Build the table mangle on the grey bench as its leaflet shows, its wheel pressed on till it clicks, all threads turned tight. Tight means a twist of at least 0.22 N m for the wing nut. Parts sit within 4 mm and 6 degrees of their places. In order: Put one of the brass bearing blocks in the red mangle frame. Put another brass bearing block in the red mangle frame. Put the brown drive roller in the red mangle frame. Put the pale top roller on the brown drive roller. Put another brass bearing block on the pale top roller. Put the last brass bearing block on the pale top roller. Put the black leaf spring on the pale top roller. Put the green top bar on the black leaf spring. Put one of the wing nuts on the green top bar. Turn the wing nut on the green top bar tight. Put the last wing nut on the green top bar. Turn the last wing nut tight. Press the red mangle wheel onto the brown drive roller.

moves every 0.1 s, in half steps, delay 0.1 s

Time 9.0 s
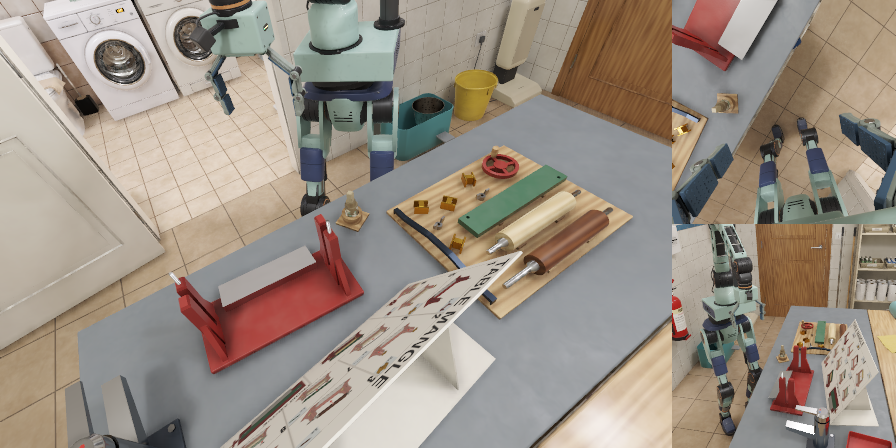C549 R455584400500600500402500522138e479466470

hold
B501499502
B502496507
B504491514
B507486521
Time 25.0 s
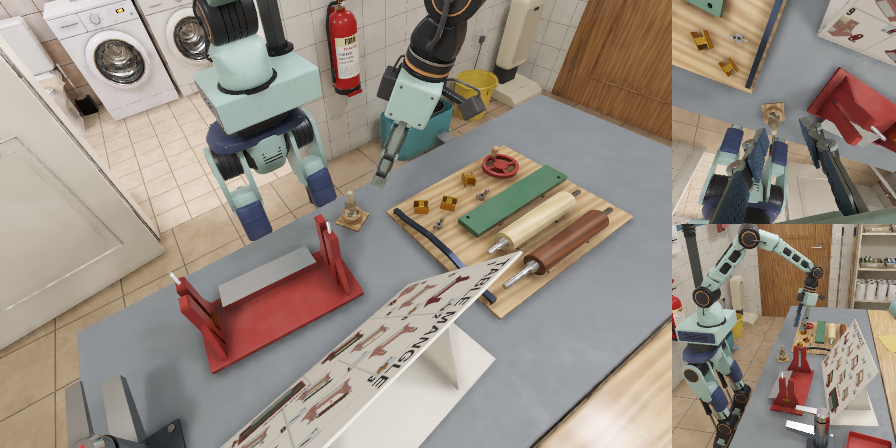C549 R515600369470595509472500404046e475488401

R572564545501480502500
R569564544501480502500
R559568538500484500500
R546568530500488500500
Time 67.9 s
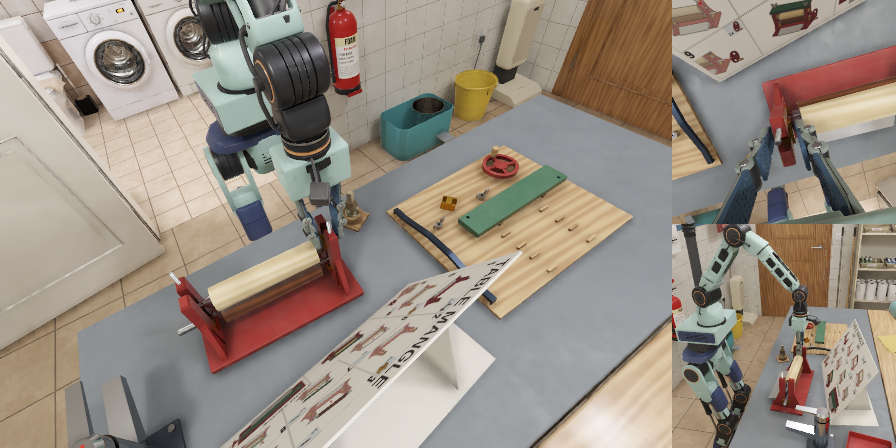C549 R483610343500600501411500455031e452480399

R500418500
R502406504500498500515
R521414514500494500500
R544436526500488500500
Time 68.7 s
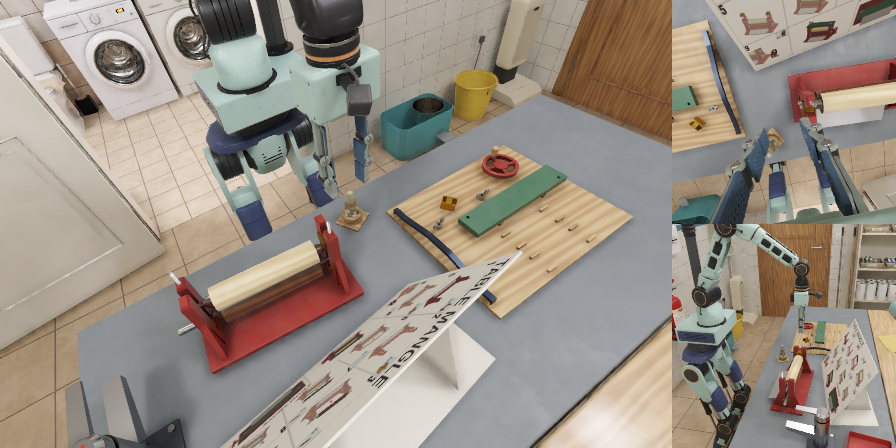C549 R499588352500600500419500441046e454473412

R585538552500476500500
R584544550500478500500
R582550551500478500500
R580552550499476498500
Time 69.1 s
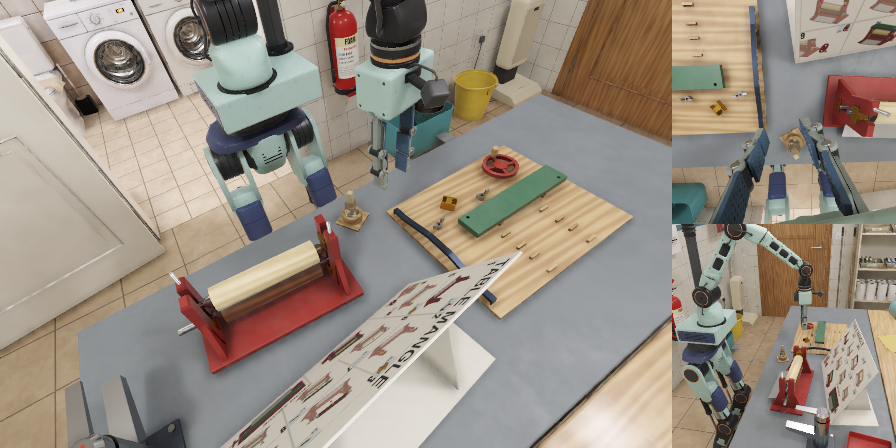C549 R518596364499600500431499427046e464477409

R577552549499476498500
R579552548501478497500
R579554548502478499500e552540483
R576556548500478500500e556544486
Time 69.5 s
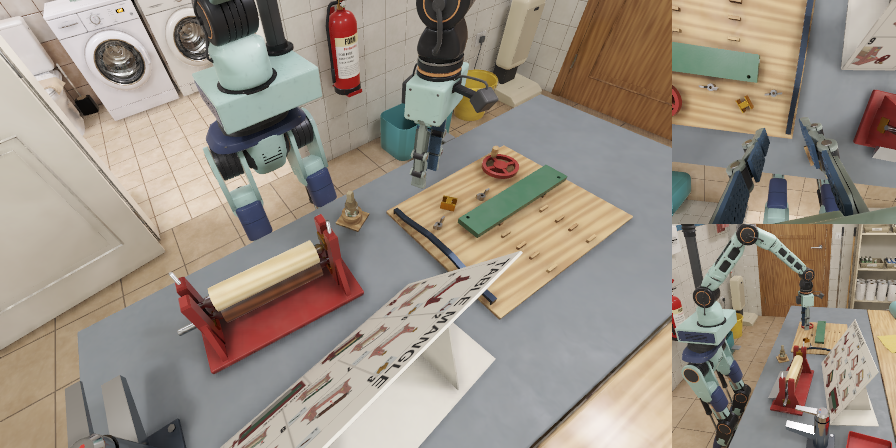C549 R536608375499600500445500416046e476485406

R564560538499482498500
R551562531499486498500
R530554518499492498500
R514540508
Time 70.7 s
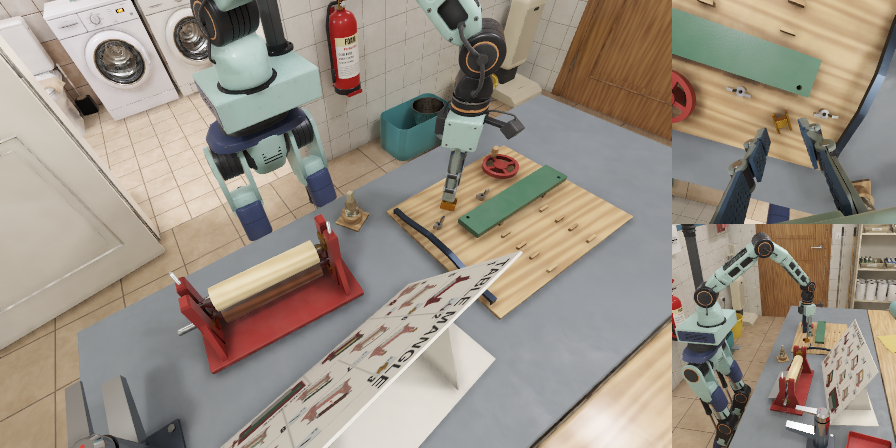C549 R550630383499600500457500410038e491499403

R500526500
R500524500
R500522500
R500520500
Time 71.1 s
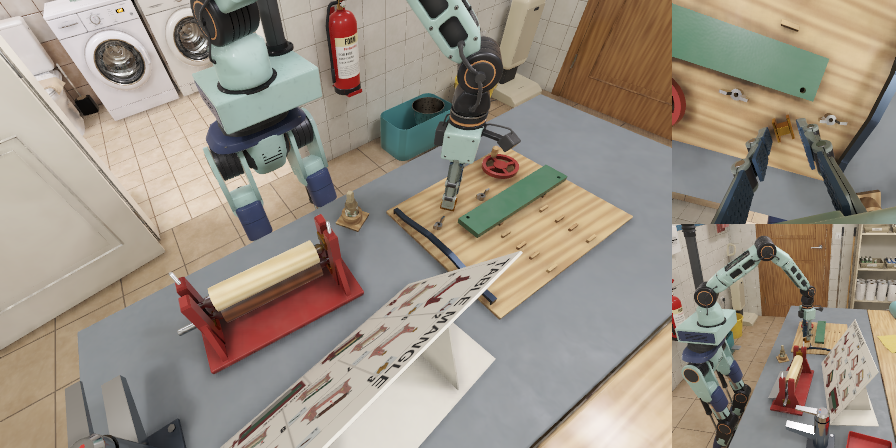C549 R550636383499600500457500410038e493502402

hold
hold
hold
R500500500500498500462
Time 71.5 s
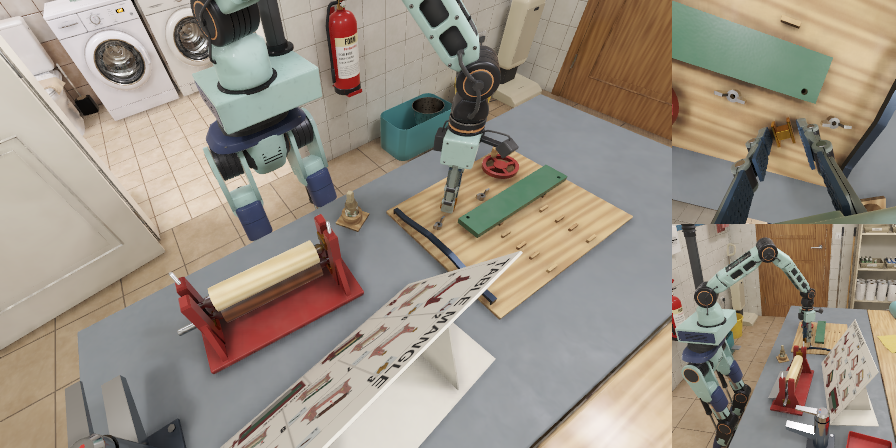C549 R550638383499600500457500410038e493503401

hold
hold
hold
hold
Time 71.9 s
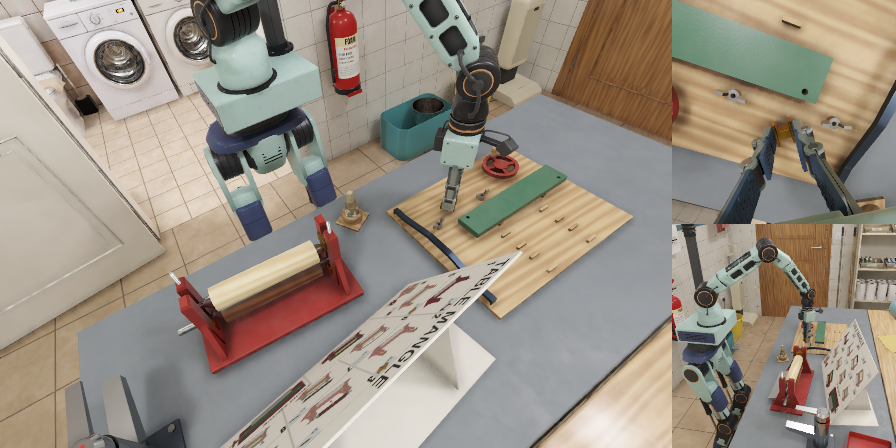C549 R550638383499600500457500410024e493503401

hold
hold
hold
R500484500
R500466500
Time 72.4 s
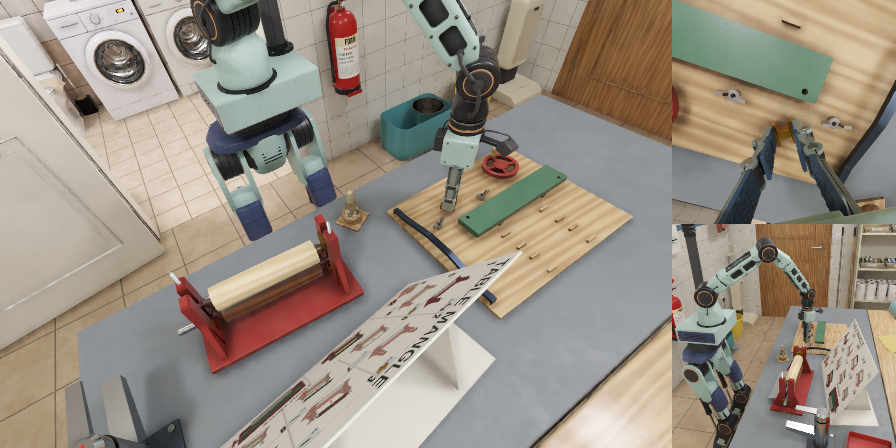C549 R550637383499600500457500410024e493502402

R497442499
R491426496500502500500
R474416487502504499500
R454416475503508501500
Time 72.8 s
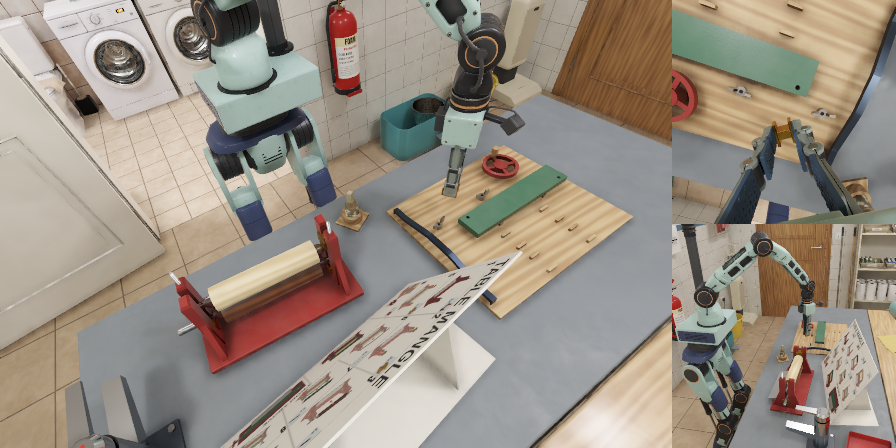C549 R547622382500600500456500410024e485493404

R437426464501510502500
R427438458501512502500
R422444456500512500500
R421444454500512500500
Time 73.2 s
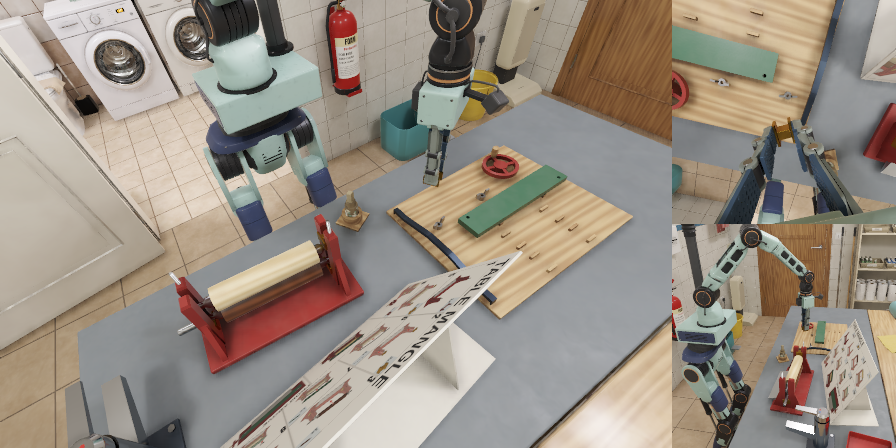C549 R532607373500600500449500414024e471482406

R422448456501512502500
R418450453501512502500
R417454452501512502500
R415458453501514502500
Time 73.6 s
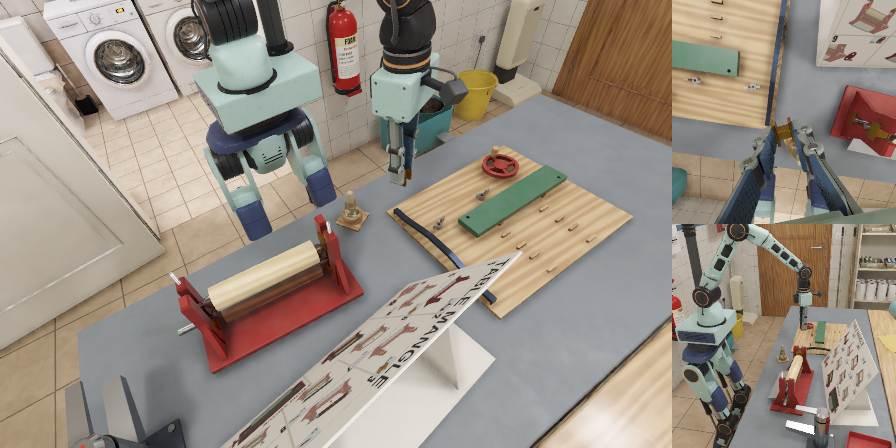C549 R514596363501600500441501419024e459475410

R414462451499514503500
R413468452499514503500
R411474448500514500500
R411478448500514500500
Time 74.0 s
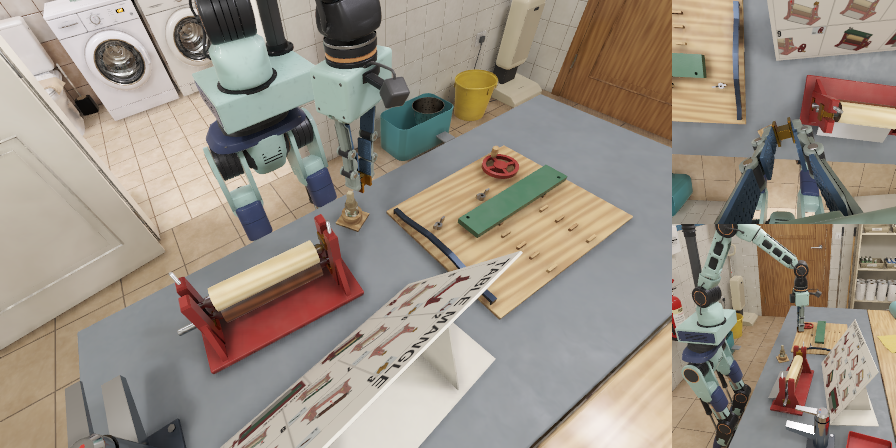C549 R495588352500600500433500426024e450472412

R408482448500514500500
R409482449501514502500
R408484448499514503500
R410488447498514501500e469506485
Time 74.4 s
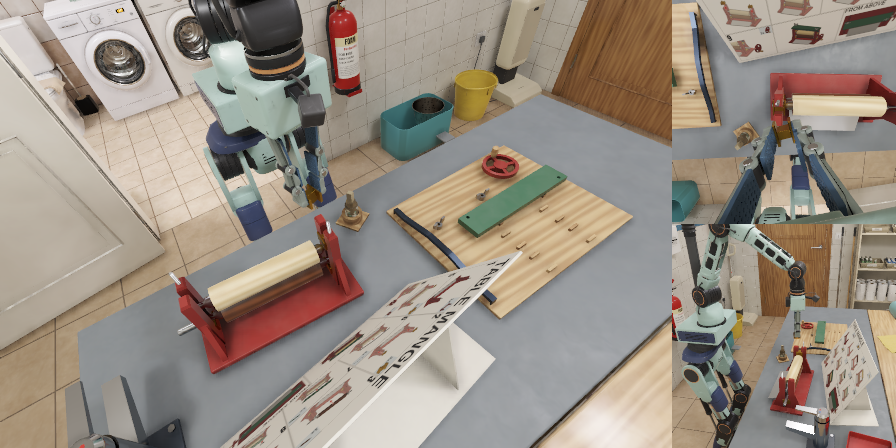C549 R474584341500600501425500434024e444472411

R408492448500514500500
R406494449500514500500
R408498448498514501500
R411498448498514501500
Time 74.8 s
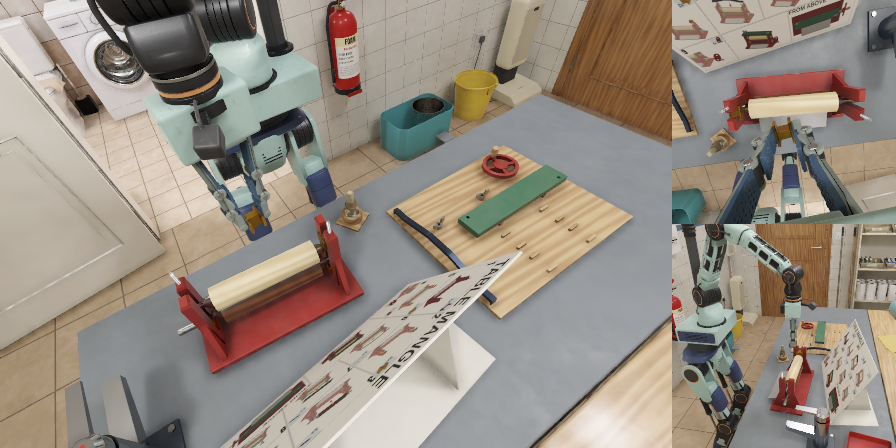C549 R454583330500600501418501442024e437474406

R408500448498516501500
R411502448500514500500
R415508453501514502500
R425514459499514503500
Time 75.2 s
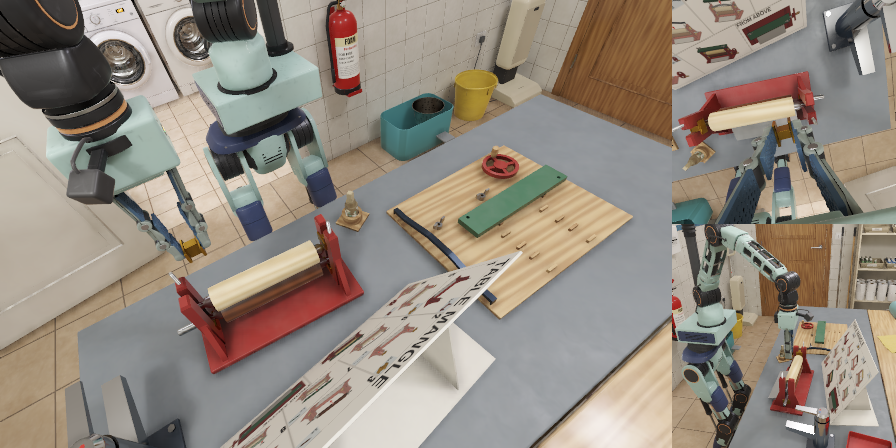C549 R434584318501600501412501452024e431479398

R451522472
R476526486
R490516494498500501500
R497504499
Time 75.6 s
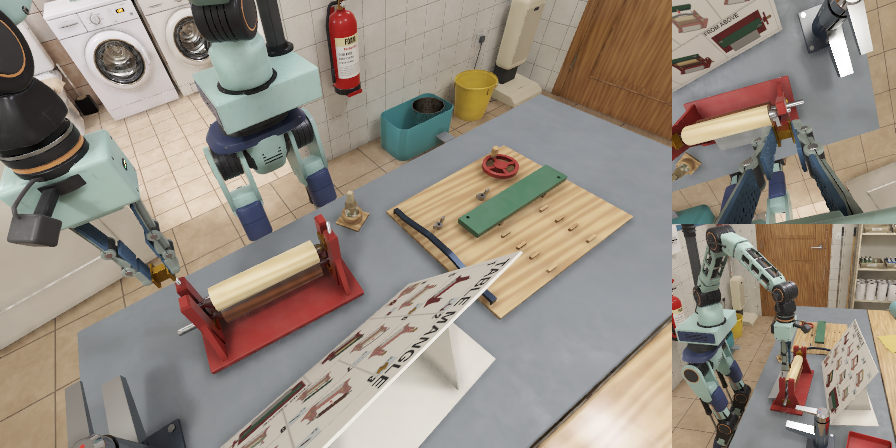C549 R427589314500600501411500455024e429483394

hold
hold
hold
hold
R503524501
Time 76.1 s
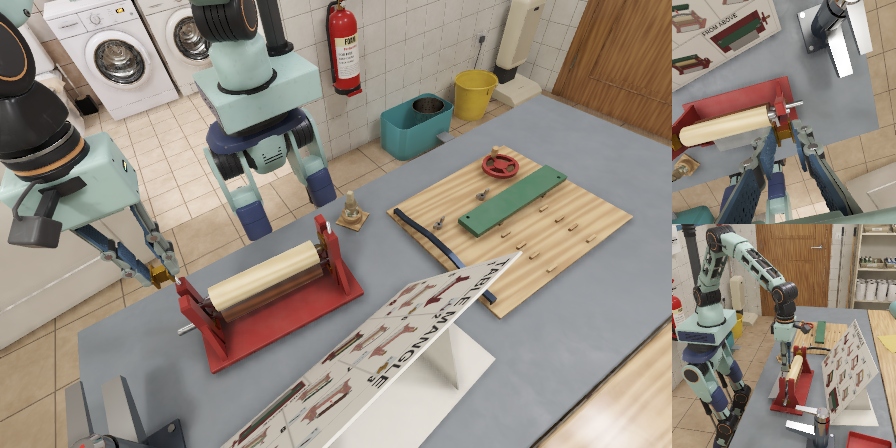C549 R427588314500600500411500455024e429482394

R503546501
R502548499
R500538500
R501530502
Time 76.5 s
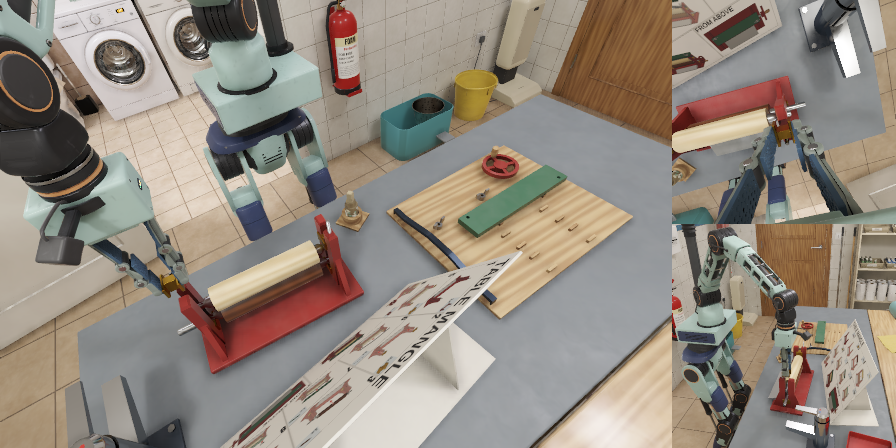C549 R428597314500600501411500455024e429485391

R501530502
R500540500
R500548500
R500542500
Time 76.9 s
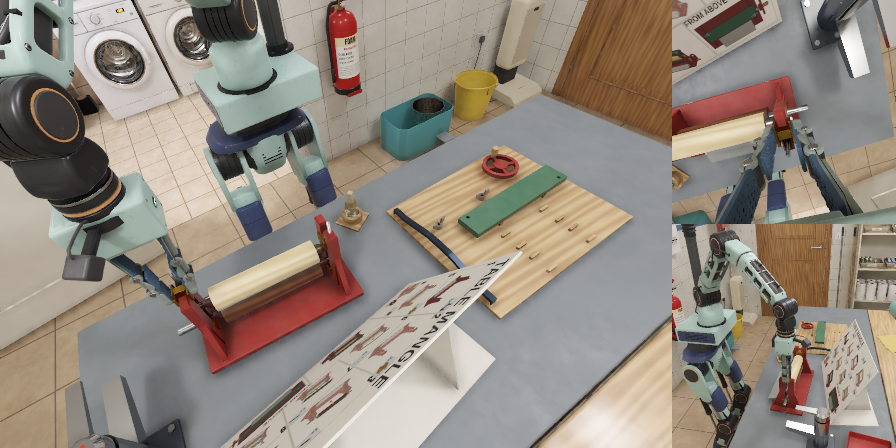C549 R428605314500600500411500455024e428488388

R500530500
R500514500
R501504502
hold
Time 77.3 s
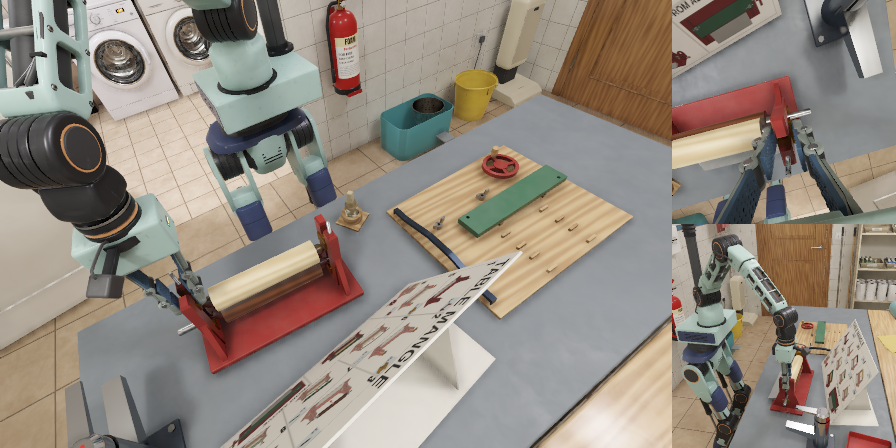C549 R428611314500600500411500455024e428490386

hold
R500500500500500500510
R500500500500500500507
hold
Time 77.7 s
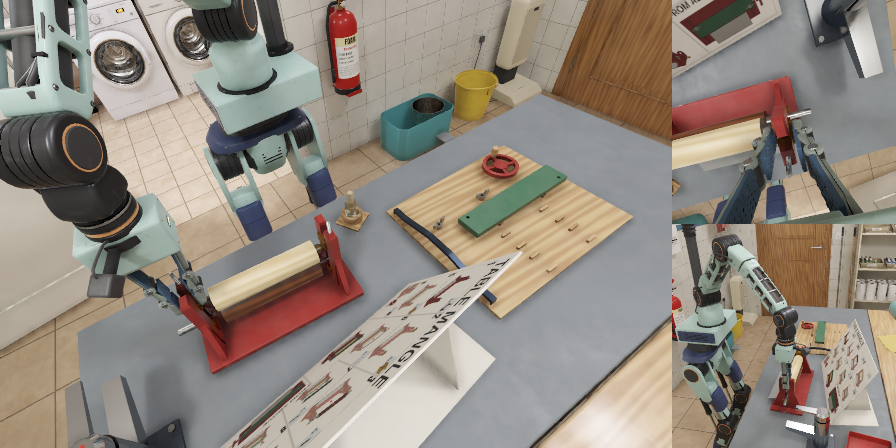C549 R428611315500600500411500455027e428490386

hold
hold
hold
R500476500
R500448500
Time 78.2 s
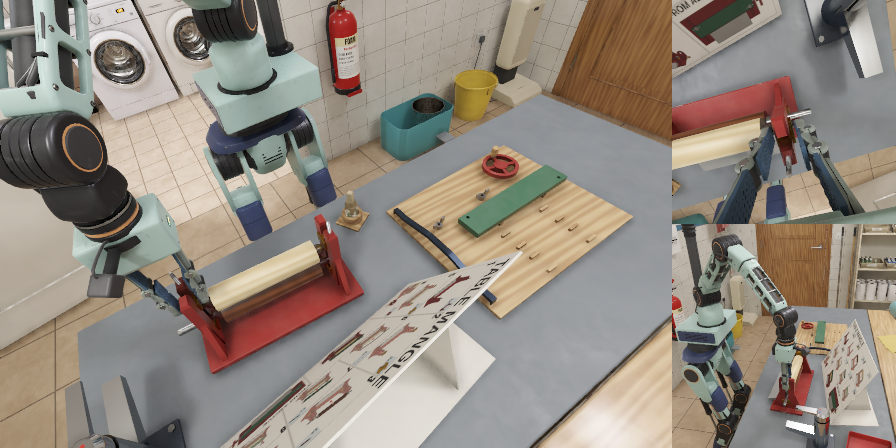C549 R428609314500600500411500455031e429489387

R500420500
R503408501500500500509
R517410507
R539424518
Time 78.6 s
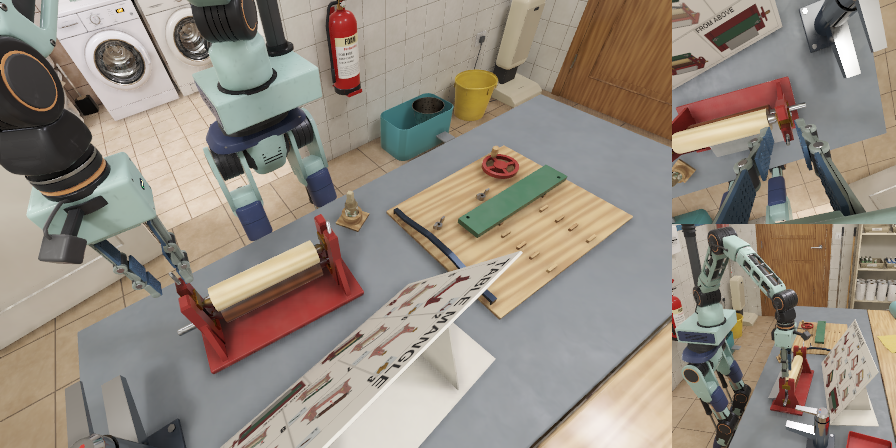C549 R429590315500600500411500455040e430482395

R567454527
R587482535502498499500
R593496538
R596496539500498500500e526486522
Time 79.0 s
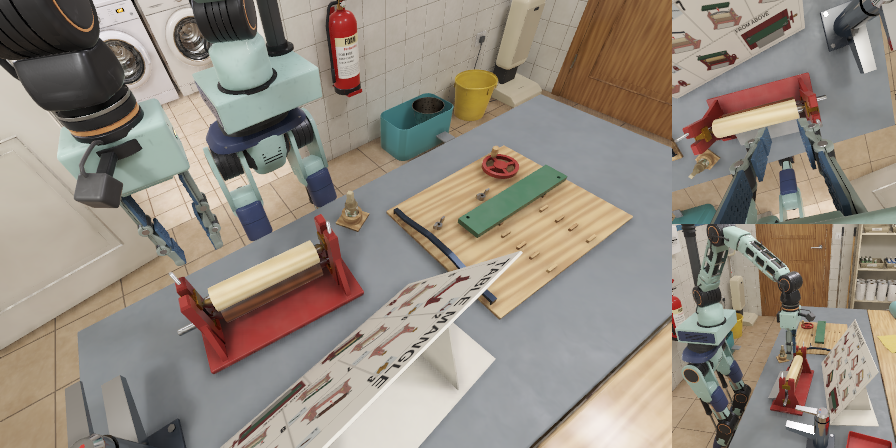C549 R446584322500600500411500454040e436477401

R597494541500498500500
R595496542
R596498539502498499500
R596500539
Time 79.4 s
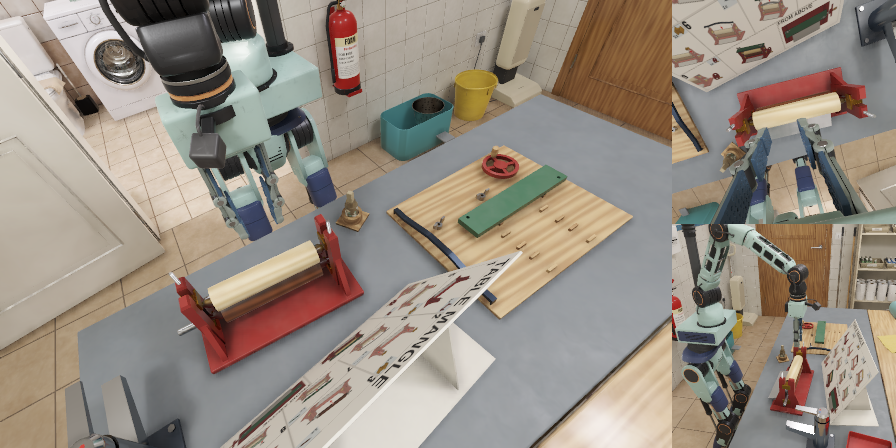C549 R468583331500600500412500453040e443475406

R596500539500498500500
R596502539
R594510540502498499500
R592522539502496499500
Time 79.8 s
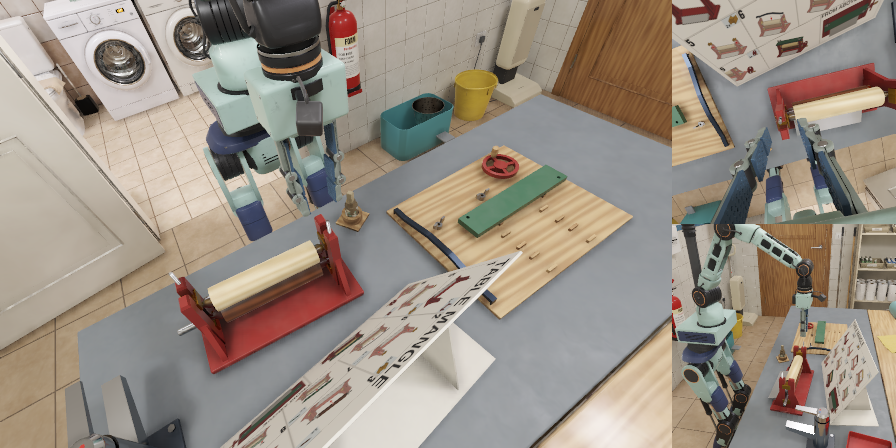C549 R489584340499600500412499452040e450475408

R590534536
R587542535
R582554533
R576562531499498498500
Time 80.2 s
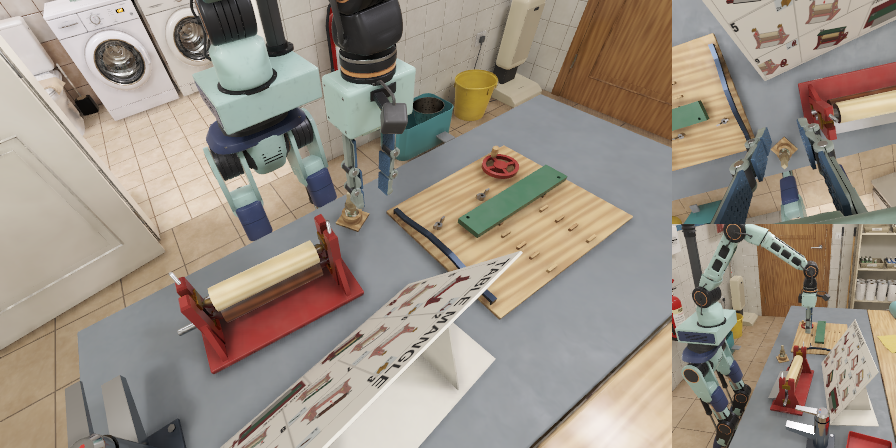C549 R508593347499600500413499451040e460479405

R573568529
R571570530
R570570528499498498500
R565570528
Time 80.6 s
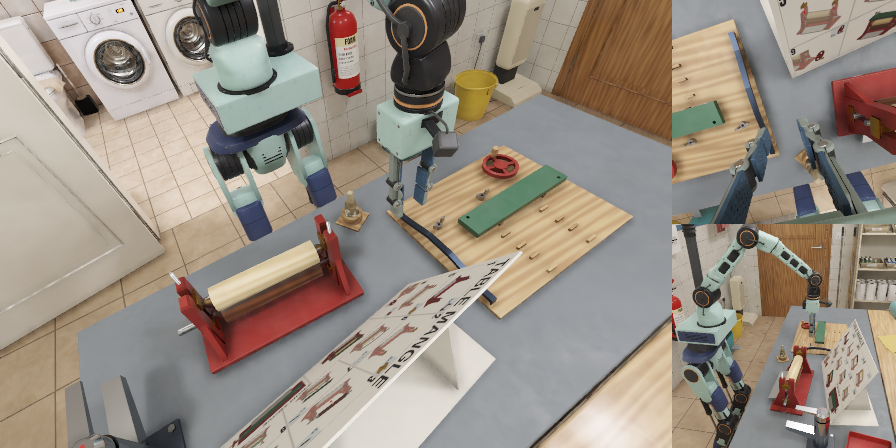C549 R524609354499600500414499449040e471486401

R556572524
R541568517
R523556508
R508540502
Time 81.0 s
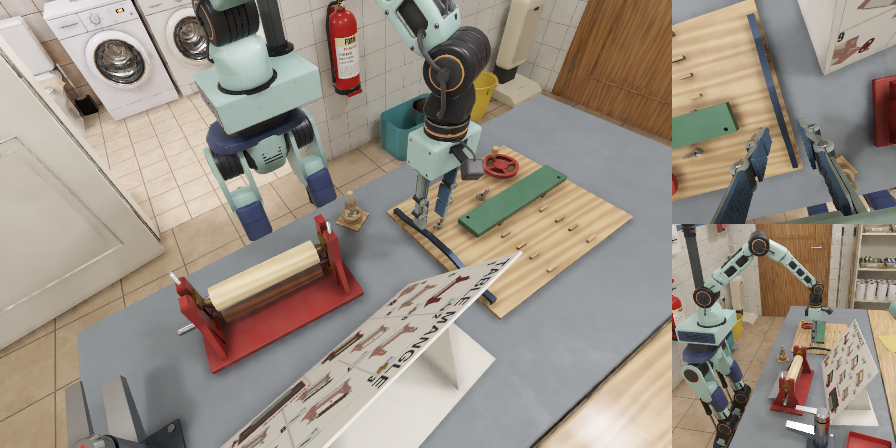C549 R533623358499600500414499449040e481495397

R503520501
hold
hold
R507510487500498500486
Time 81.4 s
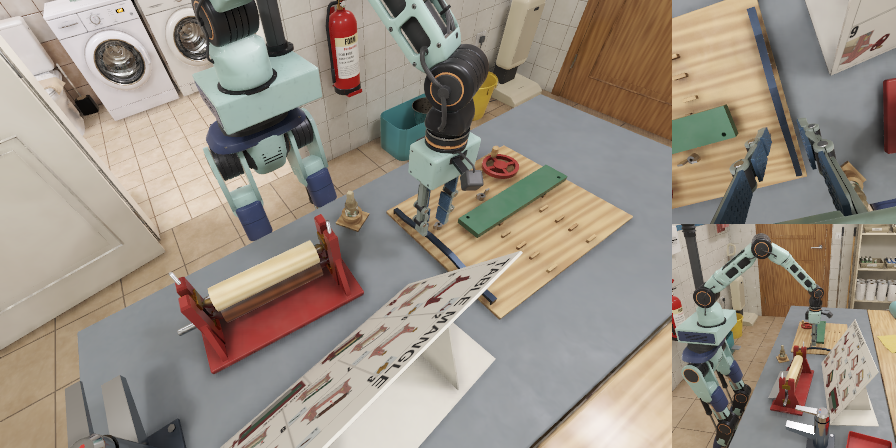C549 R534626358500600500414500449040e482497397

R516520475
R519528472
R514526476
R508526485
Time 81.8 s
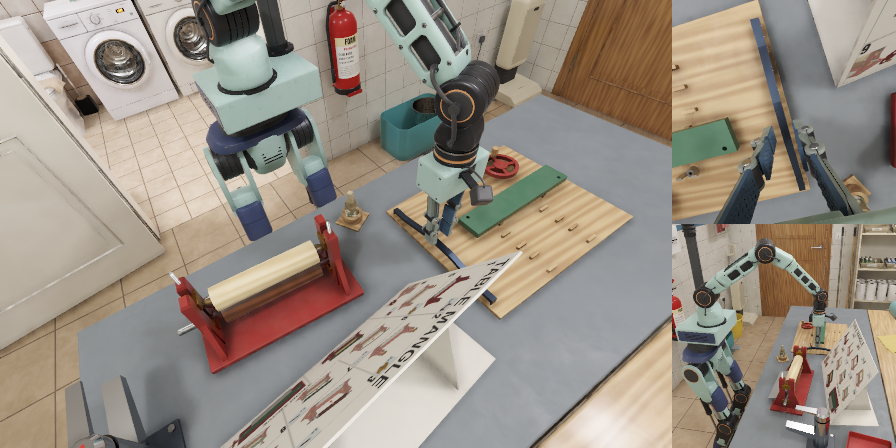C549 R537631353499600500414499448026e485503393

R503526494
R502524499
R500520500
R499512498
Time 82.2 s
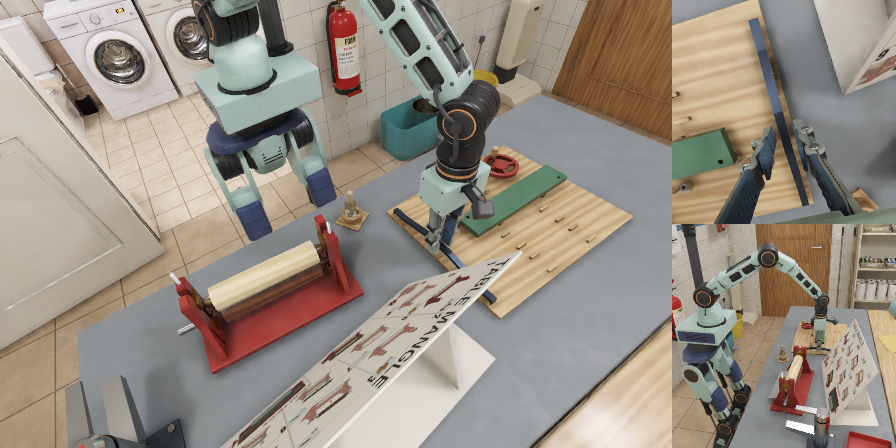C549 R537636352499600500414500448026e486507391

hold
hold
R500500500500500500474
hold
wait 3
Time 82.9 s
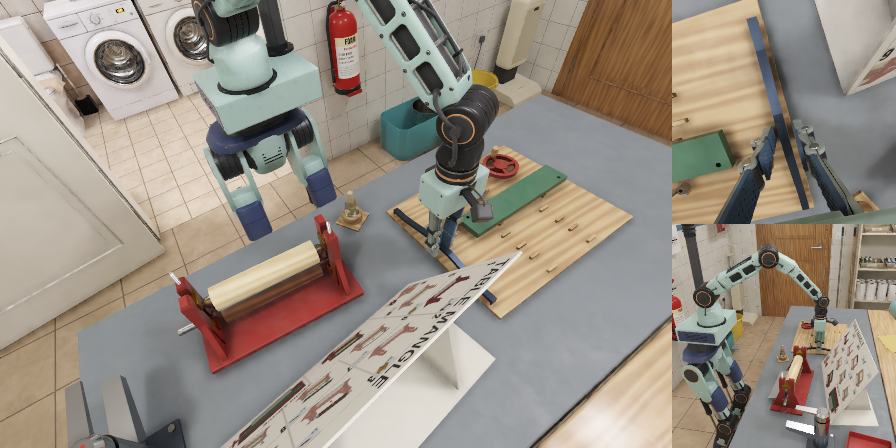C549 R537637352500600500414500448026e486507391

hold
hold
hold
hold
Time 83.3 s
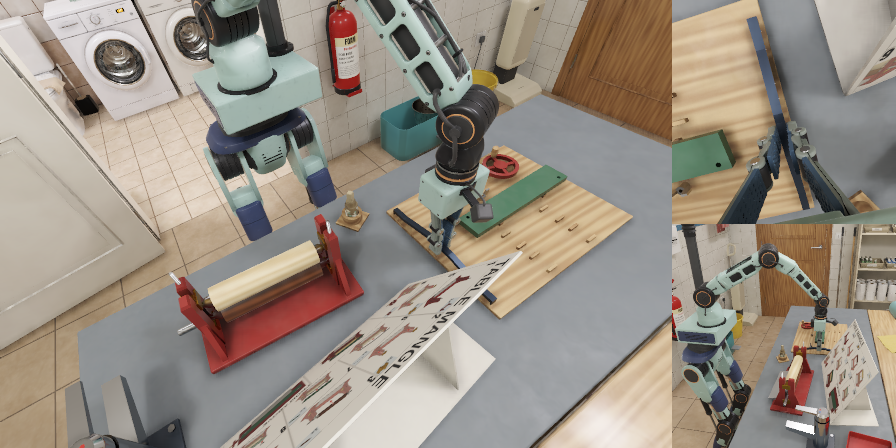C549 R537637352500600500414500448011e486507391

hold
R500484500
R500466500
R500442500e479468507
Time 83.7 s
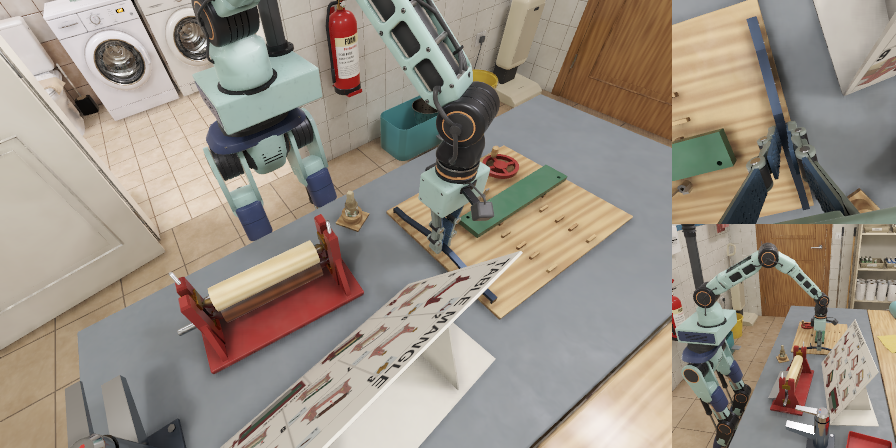C549 R538634352500600500414500448011e485505392

R500422500
R500406500
R499396503
R487398505500502500500
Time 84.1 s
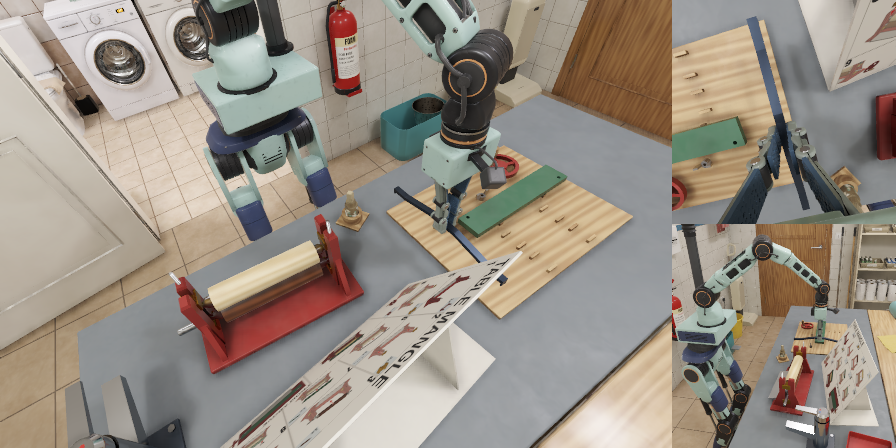C549 R537614352500600500414500448011e479495396

R473402508500506500500
R453416514503518501500
R436432521503530501500
R421444522500536500500
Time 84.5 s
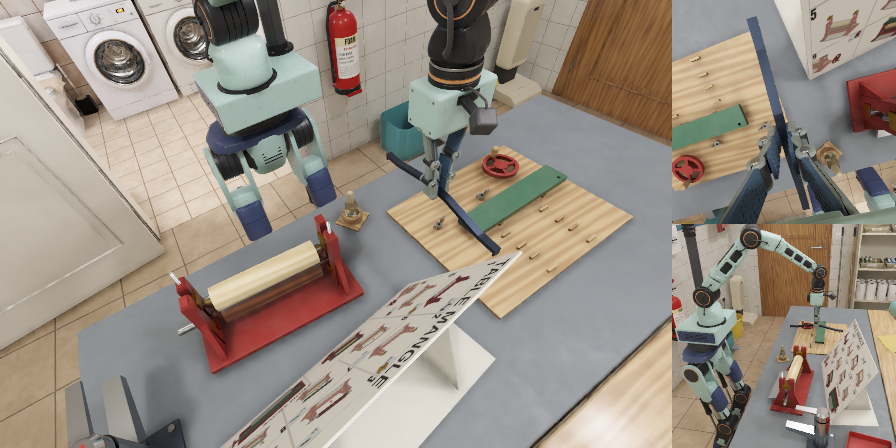C549 R528596355500600500408500460011e470482405

R412448527501536502500
R409450524501536502500
R411454521501536502500
R415460514503536501500
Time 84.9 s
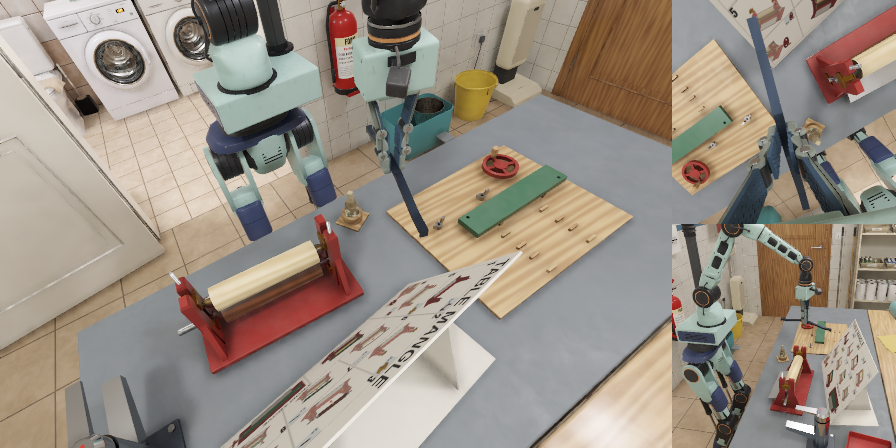C549 R508585360500600499401500487011e457471418

R420466507503536501500
R427472499501536502500
R431478494501536502500
R436484487501536502500
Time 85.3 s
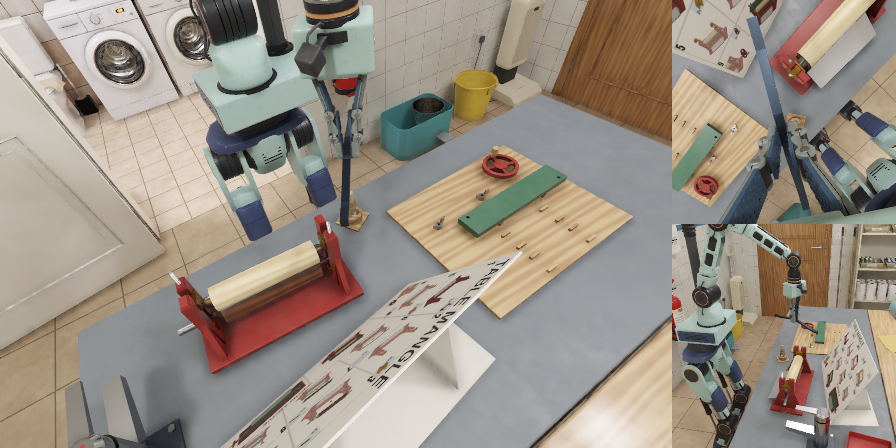C549 R492578361500600500401500515011e450467426

R438488481501536502500
R441490475500536500500
R443494470500536500500
R447498465501536502500
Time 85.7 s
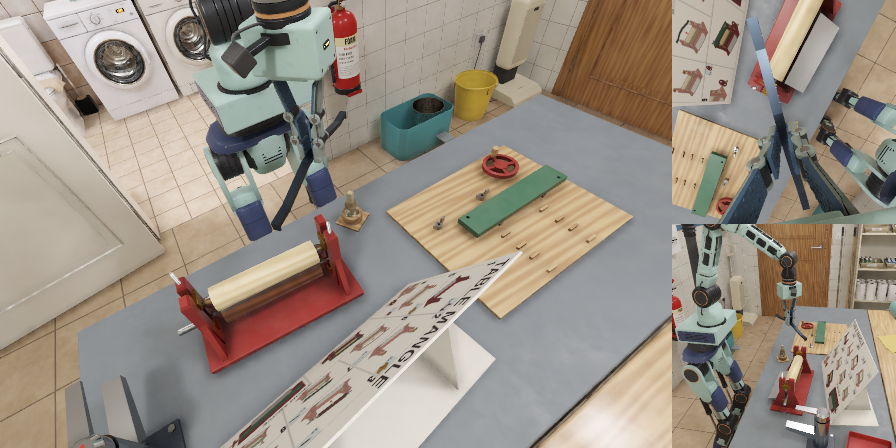C549 R479577355501600501409500541011e447466426

R452500458499536503500
R457502450498536501500
R459506445498536501500
R460510440500536500500
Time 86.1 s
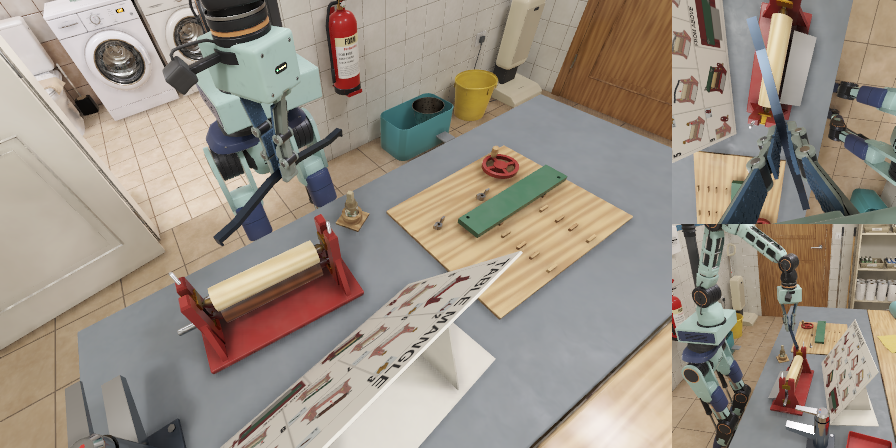C549 R468577345500600501424499565011e447468420

R467512434500536500500
R470512432498536501500
R472514436498534501500
R478518446497530499500
